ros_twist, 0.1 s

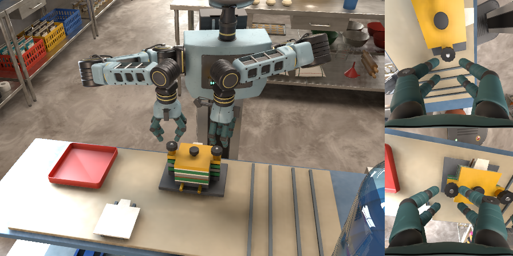R 395 -219 199, 0 0 -100, 5 100 0, 34, tips 19 -25 131, 19 25 131, -19 25 131, -19 -25 131. L 432 -54 209, 0 1 -100, -92 40 1, 34, tips 19 26 131, 19 -25 130, -19 -25 130, -19 25 130. Base. Camera 1270 -171 897, -79 2 -61, 4 100 -1

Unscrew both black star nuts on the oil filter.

right_twist: {linear: {x: 0.000, y: 0.013, z: -0.010}, angular: {x: 0.01, y: 0.04, z: -0.02}}
right_gripper: {position: 0.038}
right_thumb: {thumb_x: 0.000, thumb_y: 0.000, thumb_z: 0.000}
right_index: {index_x: 0.000, index_y: 0.000, index_z: 0.000}
right_middle: {middle_x: 0.000, middle_y: 0.000, middle_z: 0.000}
right_ring: {ring_x: 0.000, ring_y: 0.000, ring_z: 0.000}
left_twist: {linear: {x: -0.008, y: -0.025, z: -0.029}, angular: {x: -0.02, y: -0.03, z: -0.52}}
left_gripper: {position: 0.038}
left_thumb: {thumb_x: 0.000, thumb_y: 0.000, thumb_z: 0.000}
left_index: {index_x: 0.000, index_y: 0.000, index_z: 0.000}
left_middle: {middle_x: 0.000, middle_y: 0.000, middle_z: 0.000}
left_ring: {ring_x: 0.000, ring_y: 0.000, ring_z: 0.000}
cmd_vel: {linear: {x: 0.000, y: 0.000}, angular: {z: 0.00}}
